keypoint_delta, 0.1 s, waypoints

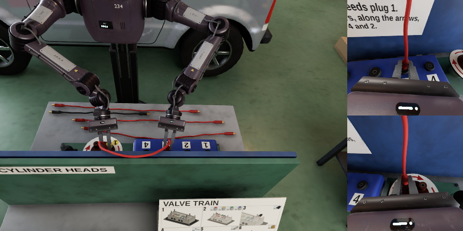R -203 839 475, 18 57 -80, -98 0 -22, 15. L 47 846 501, -13 56 -82, -99 0 16, 15. Base. Camera 1001, 7 78 62, 100 -8 0

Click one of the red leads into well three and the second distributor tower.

R499519501485501499515501505 L501518501516503499485503504 B501500500
